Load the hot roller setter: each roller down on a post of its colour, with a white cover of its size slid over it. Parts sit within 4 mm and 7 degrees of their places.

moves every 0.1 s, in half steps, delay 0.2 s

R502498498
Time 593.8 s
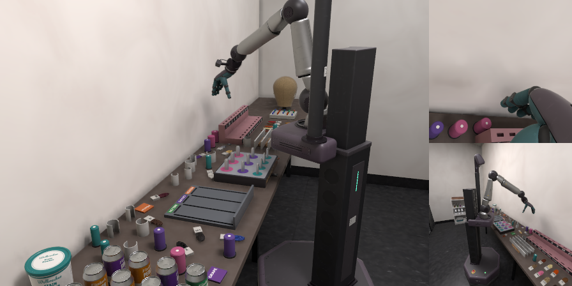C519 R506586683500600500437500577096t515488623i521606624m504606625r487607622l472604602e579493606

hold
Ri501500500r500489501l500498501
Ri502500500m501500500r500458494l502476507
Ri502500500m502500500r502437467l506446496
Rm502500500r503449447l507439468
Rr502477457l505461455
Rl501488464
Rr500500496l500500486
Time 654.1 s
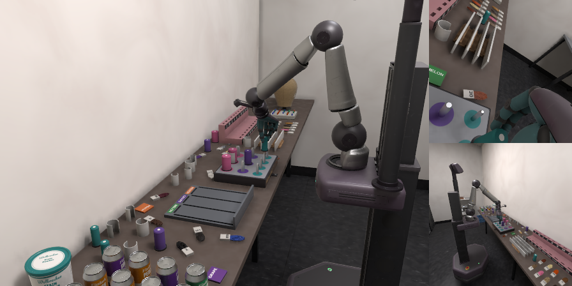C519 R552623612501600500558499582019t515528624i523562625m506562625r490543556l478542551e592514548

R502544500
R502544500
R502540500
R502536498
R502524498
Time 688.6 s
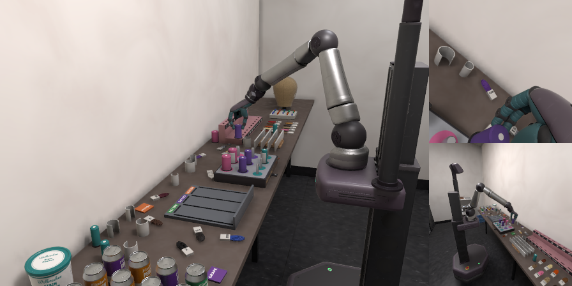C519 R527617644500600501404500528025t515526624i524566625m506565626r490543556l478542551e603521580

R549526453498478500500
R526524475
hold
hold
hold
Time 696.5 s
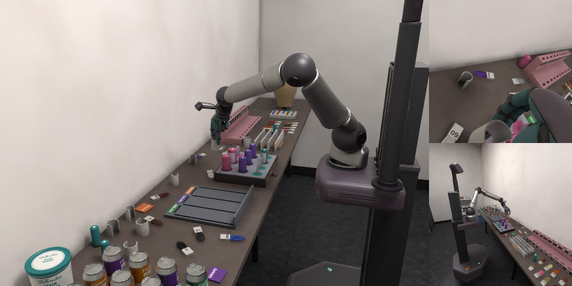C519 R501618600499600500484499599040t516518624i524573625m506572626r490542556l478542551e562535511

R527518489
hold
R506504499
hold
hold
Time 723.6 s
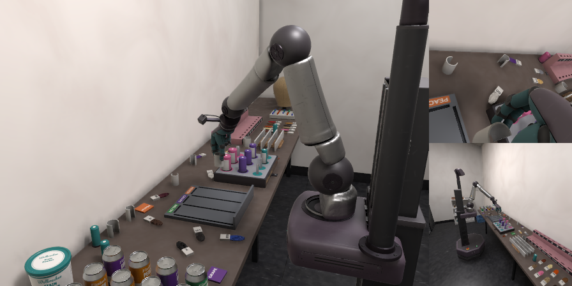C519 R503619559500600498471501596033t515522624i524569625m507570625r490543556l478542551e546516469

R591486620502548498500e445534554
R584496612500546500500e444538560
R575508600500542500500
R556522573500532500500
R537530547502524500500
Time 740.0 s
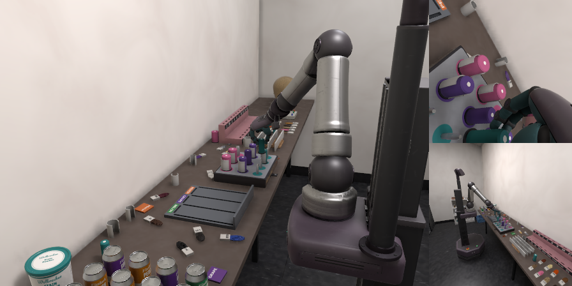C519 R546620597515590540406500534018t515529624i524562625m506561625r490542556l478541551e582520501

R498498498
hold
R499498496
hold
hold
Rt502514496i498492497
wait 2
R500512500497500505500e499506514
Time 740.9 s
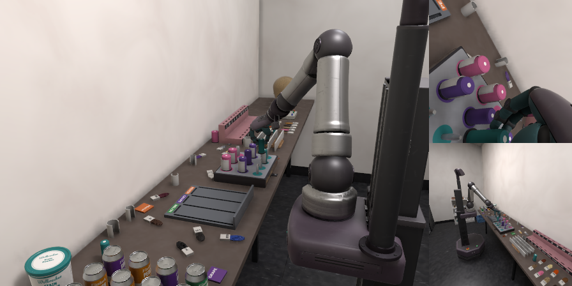C519 R546620596515590540406501534018t515528624i524562625m506560625r490542556l478541551e582519500

R500526502492498509500e507512526
R500540502
R500544500
R498546498
R498544498
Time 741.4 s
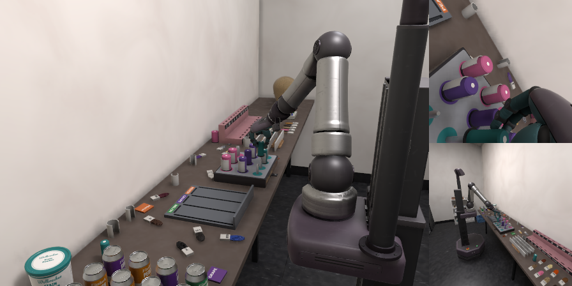C519 R546624597512592537406498534018t516528624i524562625m506560625r490542556l478541551e583521503

R500544498
R500544498
R498542498
R498536498
R498524498
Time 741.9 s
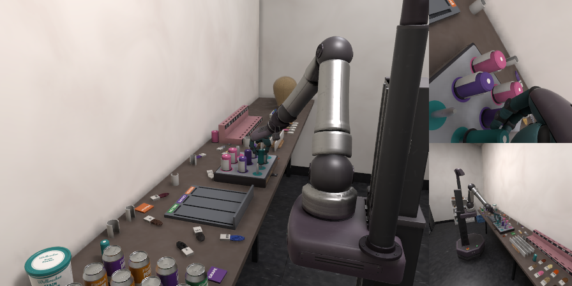C519 R546633597512592537406498534018t515528624i524562625m506560625r490542556l478541551e587525509

hold
hold
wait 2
R498496500t500508498i499496499m500497499
R496492499t501500500i500500501m500499500
Rt500498500i500502500m500502500
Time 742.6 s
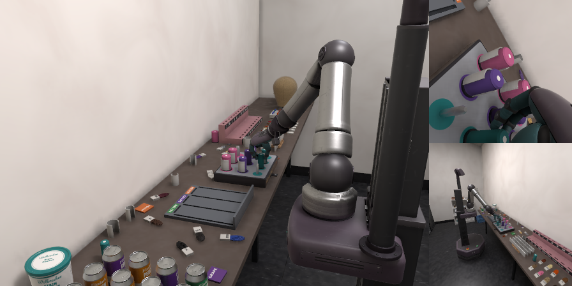C519 R546637596512592537406498534018t515528624i524562625m506560625r490542556l478541551e589527512

R496488499t500496500i500504500m500504500
R498474498t500494500i500508500m500511500r500499502l500499502
R497452495t500494500m500510500r500497503l500499504
R480436477498496502500t500497500i500505500r500498506l500499503
R459430454496490501500i500505500m500505500l501499505
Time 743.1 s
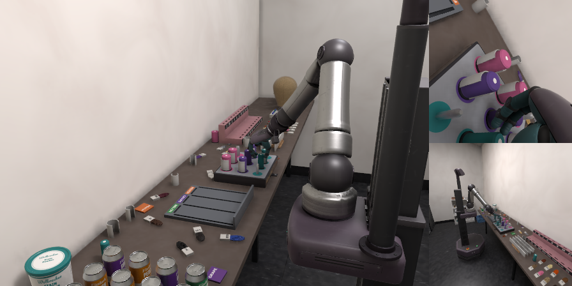C519 R545634597511592537406498534031t515522624i524568626m506567625r490542557l478541552e588526511

R432446426493486503500r500500503
R414466406491484502500r500500502l501499504
R402486395491484502500r500500502l500500502
R397498390491482502500r500500502
R395504388491482502500r500500502l500500501
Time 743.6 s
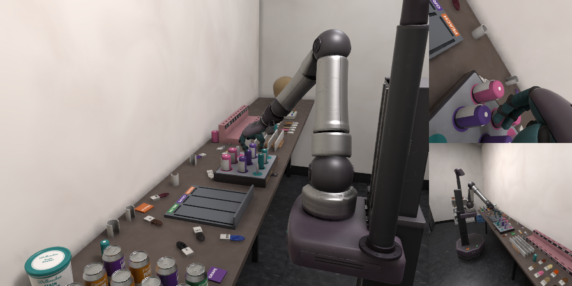C519 R534624586508594535404498527040t515520624i524574626m506574625r490540563l479539559e582520501

R395506388489482502500
R395506388489482502500
R395506388489482502500
R395506388492482500500
R395506388492482500500
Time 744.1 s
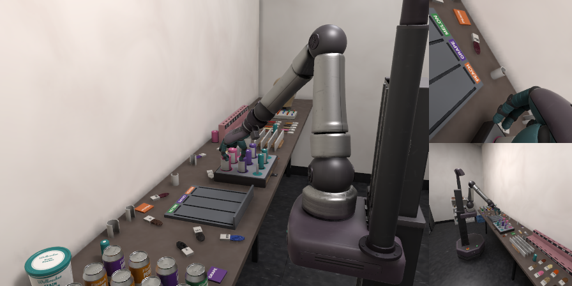C519 R514625564503596529401498515040t515520624i524574626m506574625r490540565l478539560e577516494

R395506388492480500500
R395504389490482500500
R395504388490482500500
R395504388490482500500
R395506389490482500500
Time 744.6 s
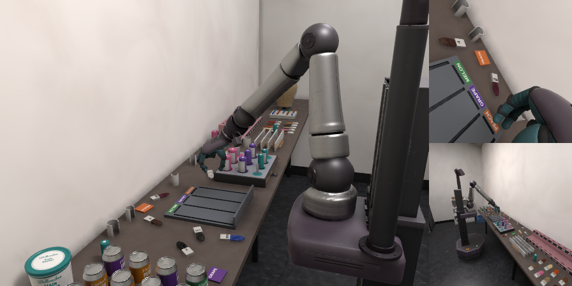C519 R493627542500597524400499503040t515520624i524574626m506574625r490540565l478539560e570515491

R395506389490482500500
R395506389492482500500
R395504389492482500500
R395506388492482500500
R393504387490482500500
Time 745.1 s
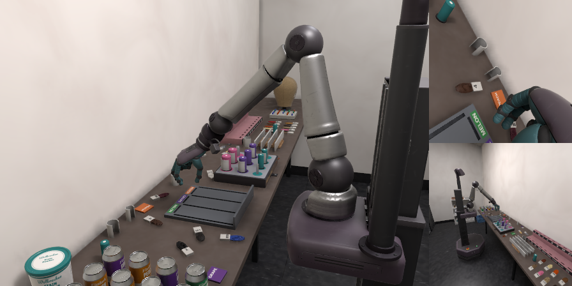C519 R472628520498598517400500491040t515520624i524574626m506574625r490540565l478539560e560516490

R395506388490482500500e421520479
R395504388490480498500
R395504388492482498500
R395504388492482498500
R395506389492482498500
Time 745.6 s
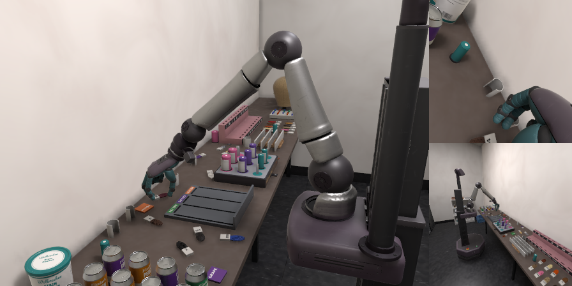C519 R452629498497599511402500479040t515520624i524574626m506574625r490540565l478539560e545519486

R395506389490482498500
R395506389490482498500
R397506390492482498500
R404512395492482498500
R413520408494484499500
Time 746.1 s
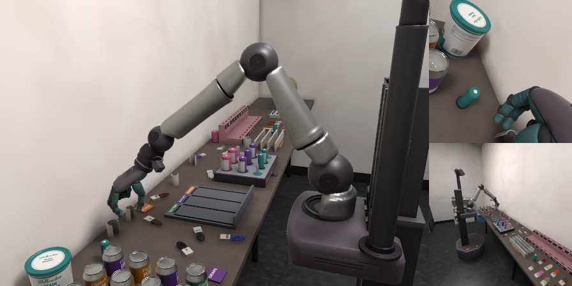C519 R431631476498600504405500467040t515520624i524574626m506574625r490540565l478539560e529526480

R437528433494488499500
R458532456496492499500
R480524477
hold
R498504498498498502500
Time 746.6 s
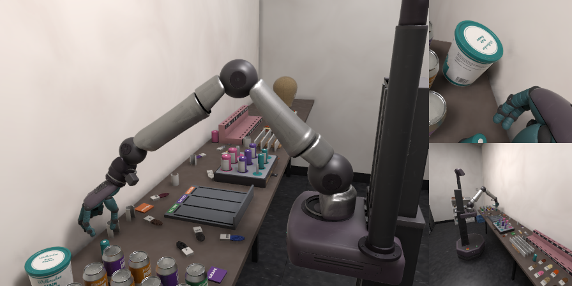C519 R417635461500600501409500459040t515520624i524574626m506574625r490540565l478539560e516535475

hold
hold
R503498503500500500500
R504500501
R508512502
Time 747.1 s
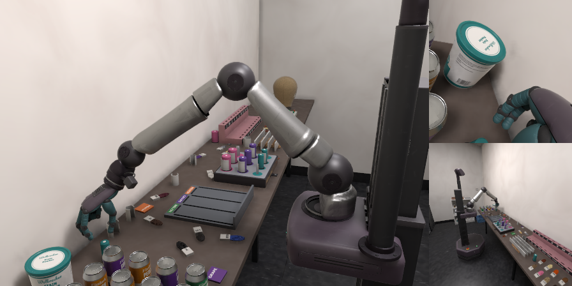C519 R416637461500600500409500458040t515520624i524574626m506574625r490540565l478539560e514537476

R512526501
R512540503
R508546502t500505500i500494500m500495500
R506544501
R504536501t500505500i500494500m500495500
R504524501t500504500i500494500m500495500
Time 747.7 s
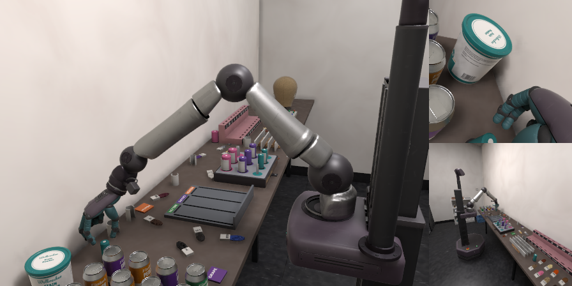C519 R417642461500600500409500458038t515521624i524573626m506573625r490540565l478539560e513538478

R502510500t500504500i500494500m500495500
Rt500504500i500494500m500495500
Rt499504500i500494500m500495500
Rt499499500i500499500m500495500
Rt500499500m500495500
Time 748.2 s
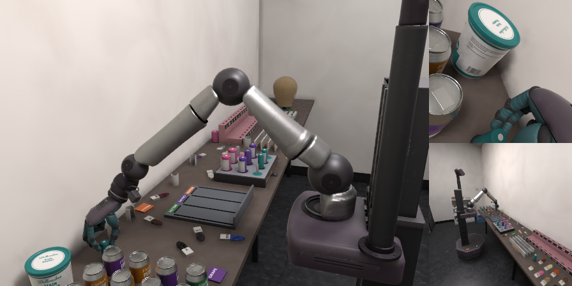C519 R417647461500600500409500458022t516527624i524563626m506565625r490540565l478539560e511541479

Rt501503499i500496499m500499499
Rt501510498i499493499m500498499l500500499
Rt501514497i499492498m500497498r500500497l501500497
hold
Rm500496498r500500497
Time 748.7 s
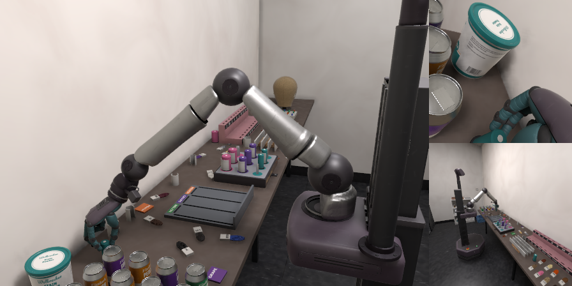C519 R417647461500600500409500458020t515527624i524561626m506561625r490540565l478539560e511541479

Rr500500497l501500498
R503498503l501500498
hold
Rr500500497l500500498
R503498503
Rt502512497r500501497l500500498
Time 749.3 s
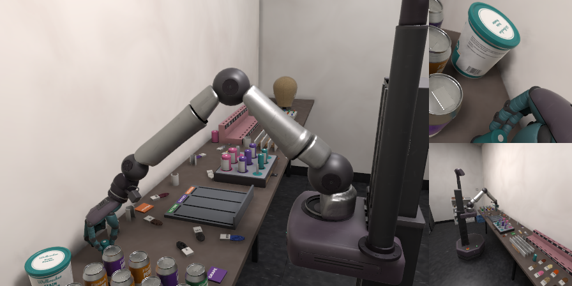C519 R418647461500600500409500458018t514528624i524560626m506561625r490540561l479539555e511541479

hold
Rl500501498
hold
R502486500r499501499
R502464500500502500500
R512436511500506500500r499502499l500501499
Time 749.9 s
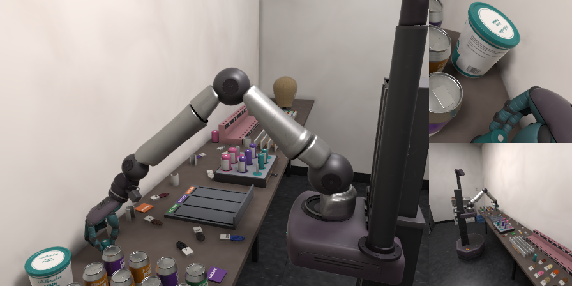C519 R418647461500600500409500458018t514528624i524560626m506561625r491540557l479540552e511541479

R529412527500512500500e551444474
R552404552500518500500
R576412574500522500500
R591428591500526500500
R603444600500526500500
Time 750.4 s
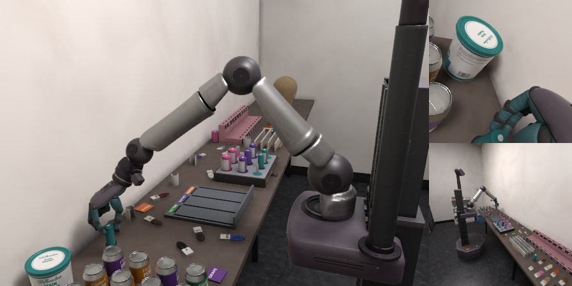C519 R422634465500600500407500464018t514528624i524560626m506561625r490542556l478541551e518533476

R608458605500526500500t503513497i498492497r500501500
R610468607500524498500
R612478608500524498500t503515496i498491497m500495498
R612482608498524498500t503516496i498490497m500494498
R614484608498526500500
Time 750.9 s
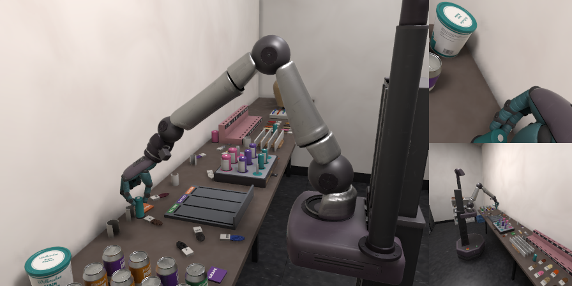C519 R441624485500600500402500480018t515528625i524561626m506561625r490543556l478541551e536521479

R614484608500526500500
R614486608500526500500t502516496
R612486606500526500500
R612486608500526500500
R612486608500526500500
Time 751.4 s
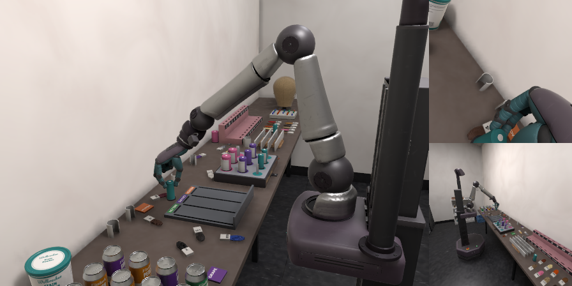C519 R463621506500600500400500497018t515529625i524561626m506561625r490543556l478541551e552515481

R612486608500524498500
R612486608500524498500
R614486606500524498500
R614486608500526500500
R614486608500526500500
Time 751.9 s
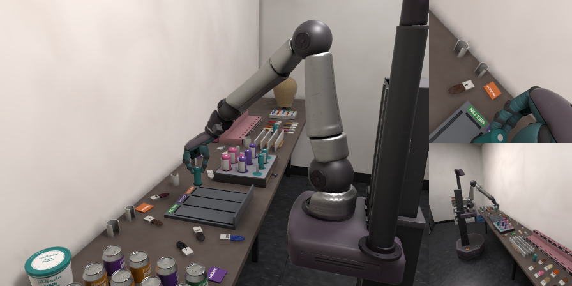C519 R484619527500600500401500514018t515529625i524561626m506561625r490543556l478541551e562513480

R612486608500526500500
R612486608500526500500
R612486608500526500500
R612488606500526500500
R612486608500524500500
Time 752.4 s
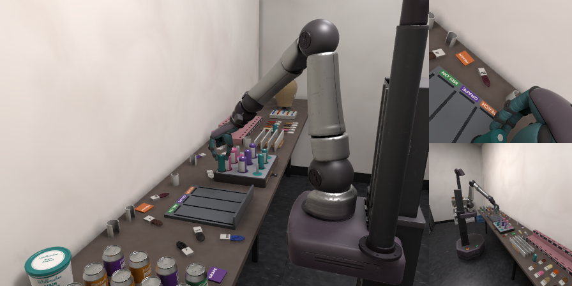C519 R505616548500600500405500531018t515529625i524561626m506561625r490543556l478541551e567513480

R614488608500524500500
R614486608500526500500
R609494603500524498500
R600504595500524498500
R582518577502520498500e497518551
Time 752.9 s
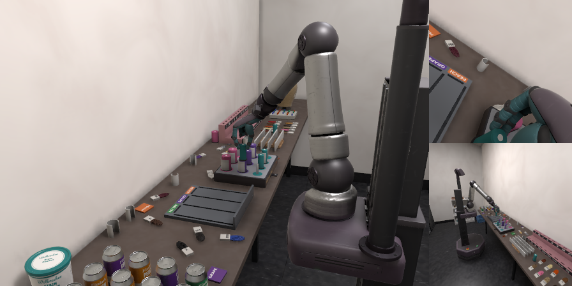C519 R527614570499600499412500547018t515529625i524561626m506561625r490543556l478541551e568514487

R558528553502516500500
R534528530t501515495m500495498
R515520514500506500500
R507510504
hold
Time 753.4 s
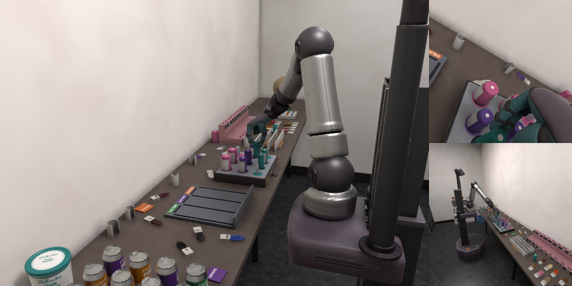C519 R540618582500600500418500557018t515529624i524561626m506561625r490543556l478541551e568517496

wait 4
R499498496
hold
hold
R498498498
hold
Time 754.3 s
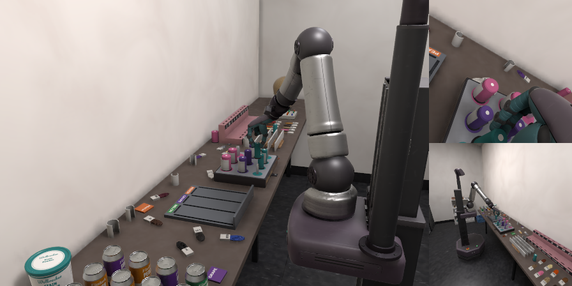C519 R540618582500600499418500557018t514529624i524561626m506561625r490543556l478541551e568518497

hold
R502516498502500502500
R507532497501500504500
R507546495501500504500
R505548497
R502548498
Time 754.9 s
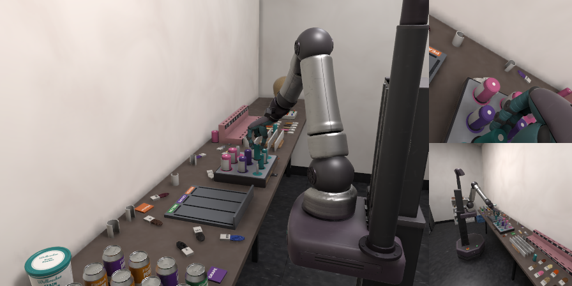C519 R540621582499600500418499557018t514529624i524561626m506561625r490543556l478541551e568518498

R500546498
R500548498
R500546498t503515496i499489496
R500542498
R502536498
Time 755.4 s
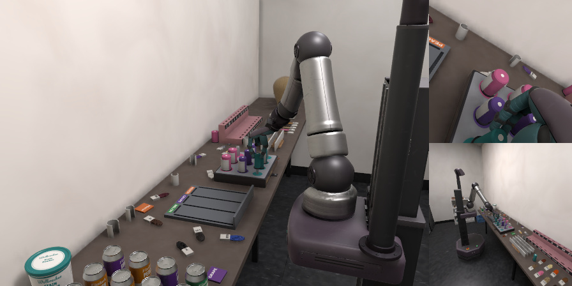C519 R540631582498600500418498557018t514529624i524561626m506561625r490543556l478541551e569521503

R502526498
R500514498
hold
hold
Rt503512498i498493498m499496499
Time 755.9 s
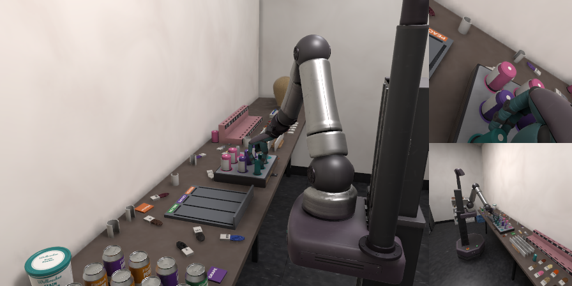C519 R541636582498600500418498557017t514528624i525560626m507561625r490543556l478541551e570523507

Rt501504499i499497499m500499499
Rt500499500i500501500m500501500
Rt500497500i500503500m501503500
Rt500495500i500505500m500505500
Rt501492500i500512499m500511500r500498503l500500503
Rt501495500i499509500m500508500r500499503l500499503
Rt500499500m500504500r500498507l501498506
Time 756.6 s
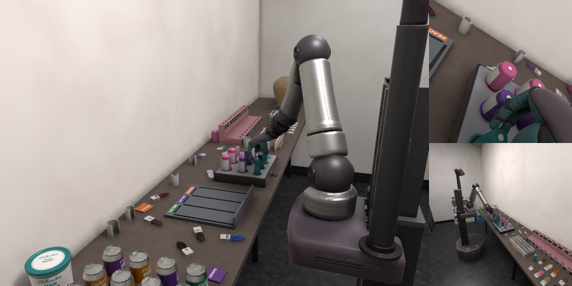C519 R540637582498600500418498557026t514524624i525564626m507565625r490543556l478541551e570523508

Rt500502500i499501500r500500504l500499504
R500496498r500500504l500500503
R500492498i500499500r500500502l500500502
R500476498r500500502
R497456497502498500500
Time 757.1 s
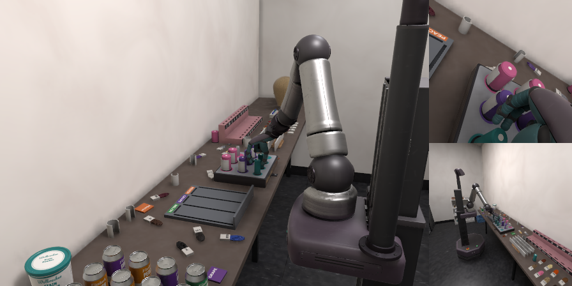C519 R540637582498600500418498557035t515522624i524572625m507572625r490541563l478540557e570523508

R475438484502490498500r500499501l501500501
R446434468504480499500t500495500i500505500m500505500r500499501
R413450449505470497500t500494500i500506500m500506500l501500501
R391474436505464497500r500500501
R376494428507462495500
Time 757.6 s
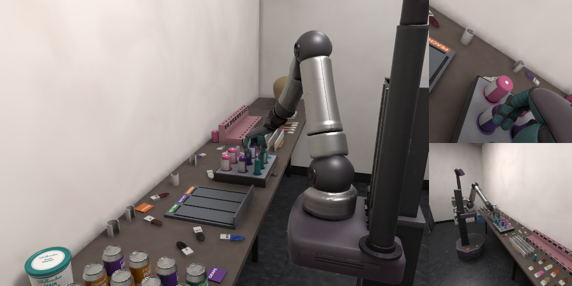C519 R536628580498600501415498552039t515520624i524574626m507574625r490540565l479539559e569520502

R371504425507462495500
R369508425507462497500
R369510423507460497500
R369510423507460497500
R369512423509460498500
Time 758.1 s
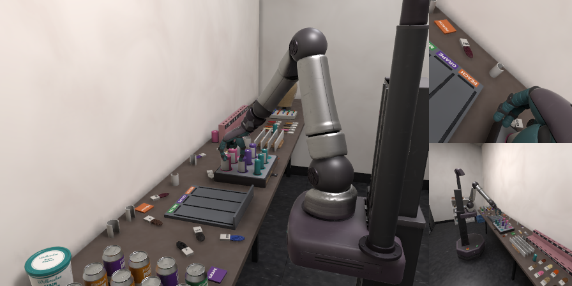C519 R512627566500600506404499529046t515516624i524577626m507577625r490541566l479539559e564518497

R369510423508462500500
R369510423508462500500
R369510423508462500500
R369510423508460500500
R369510423508460502500
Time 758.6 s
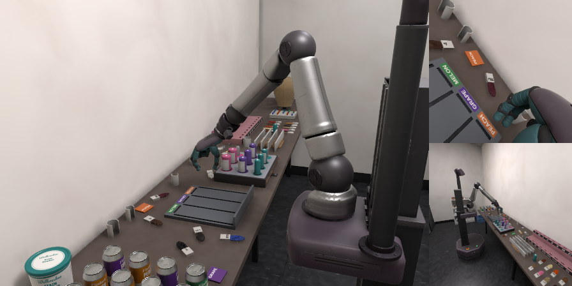C519 R487629552500599511400499503046t515516624i524577626m507577625r490541566l479539559e557519497

R371510423508460502500
R371510425508462502500e431530506
R371510423508462502500e426532501
R371512423508462502500e422538500
R371512423507460504500e422542500
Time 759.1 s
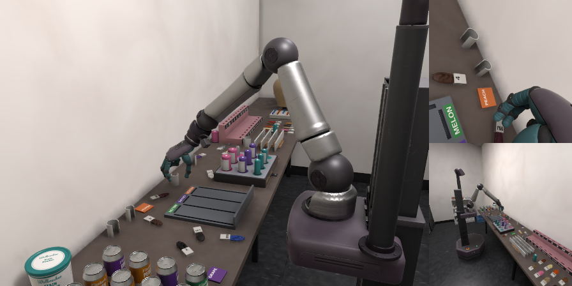C519 R461631537496599515403500477046t515516624i524577626m507577625r490541566l479539559e546524499

R371512423507460504500
R373512426507460504500
R382518430507464504500
R397524439505468505500
R424530455505474505500
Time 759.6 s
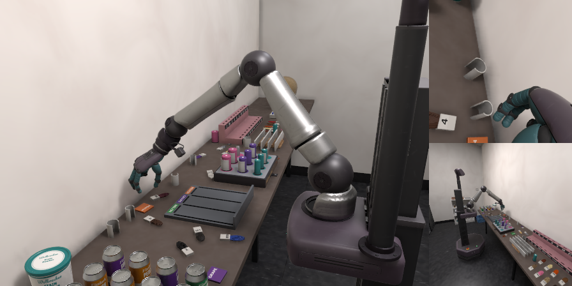C519 R435634523490598519412500452046t515516624i524577626m507577625r490541566l479539559e531532498

R453532471503480503500
R477524485
hold
hold
hold
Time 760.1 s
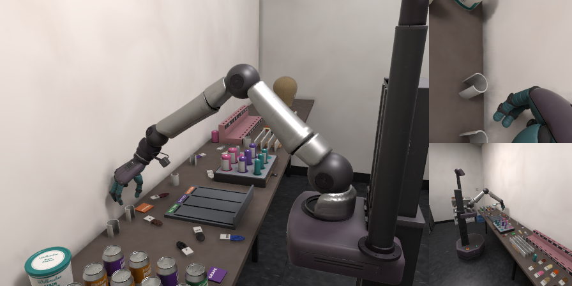C519 R423639515486597520420501439046t515516624i524577626m507578625r490541566l479539559e520541499

R502500500
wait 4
R504498501
hold
hold
hold
R502516502500502502500
R500532502500506502500
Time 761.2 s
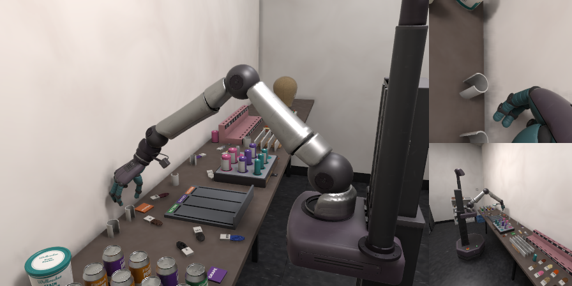C519 R423640515486597520421500439046t515516624i524577626m507578625r490541566l479539559e520541499

R502548502500508502500
R500552500t500507500i500494500m500495500
R502546500500504500500
R502538500i500494500m500495500
R502524500t500505500i500493500m500495500
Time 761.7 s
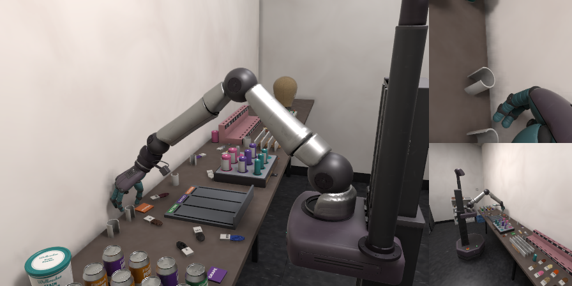C519 R422647516486597520419500442040t515520625i524574626m507575625r490541566l479539559e519544501

Rt500504500i500493500m500495500
Rt500504500i500493500m500495500
Rt500499500i499498500m500495500
Rt500504499i499496499m500498499
Rt501513497i499493498m499496498r500500498l500500498
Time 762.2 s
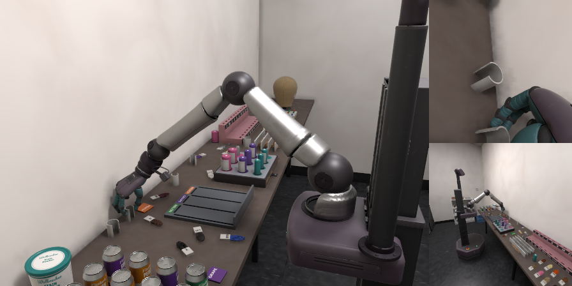C519 R422651515486597520418500442028t515524625i524566626m507568626r490541566l479539559e517546503

Rt502522494i499490497m499493497r500500497
Rt503524493i498489497m499491497l501500497
Ri498488496r500500497
Rr500500497l501501498
R500496500i498487496m500490497l500500498
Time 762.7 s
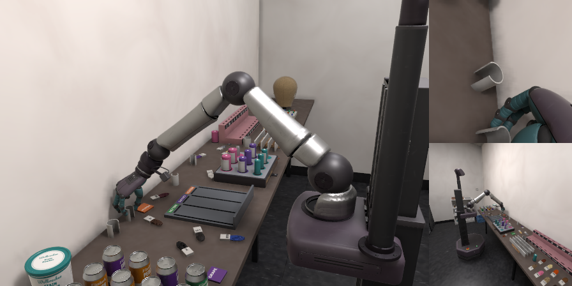C519 R422651516486597520418500442025t514527624i524565626m506567625r490540563l479539557e517546503

R502476500r500500497l500500498
R506450501
R524422511m500491496r500501497l500501498
R548406525500498500500t502516496i499491498m501494498r500501497l500501498
R577406541l500501498e569434494
R601416554498496500500r500501498l500501498e582436501
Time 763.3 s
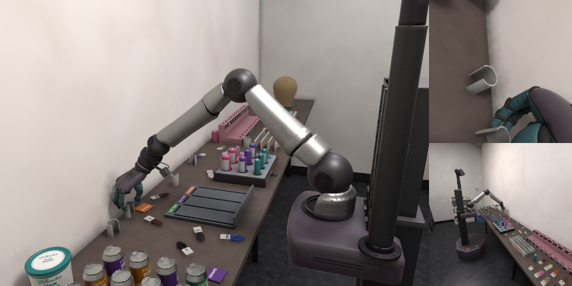C519 R423645516486597520418500442025t514526624i524565626m506566625r490540559l479540554e519543502

R618432562i498491497e587442506
R628448569498496500500t503518495i498490497m499492497r499501499e590450511
R632460571t503520494i498489496m499491496r499502499e588456511
R636468572500496500500t503522493i498488496m499490496e584464510
R636474572r500501500e578470509
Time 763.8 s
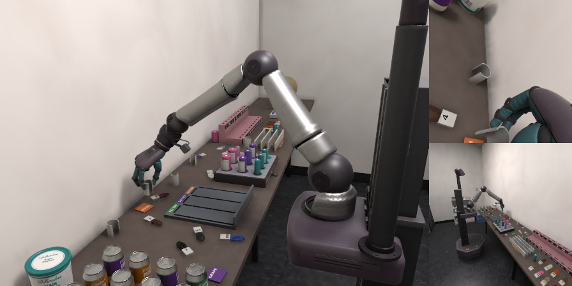C519 R441630526485597519419500441025t514526624i524565626m506567625r490542556l478542551e535531502

R636478572498496500500e572474507
R636478572
R637480575498496500500
R638480573
R638480573500496500500t503519494m500492497
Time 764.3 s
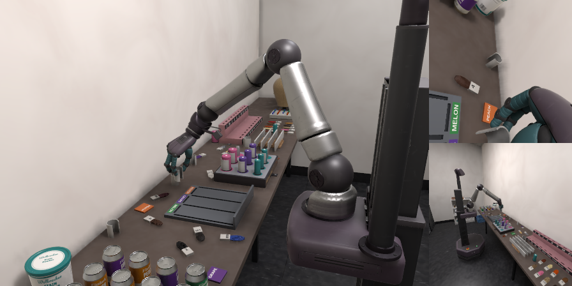C519 R467625540485597519421499439024t514526624i524565626m506566625r490543556l478542551e550525504

R638480573t502517495i498490497m500493497
R638482573500496498500t502516496i498491497m501494498
R636482572t502517496i498490497
R636482572498496500500t502516496i498491497m500494498
R638480573
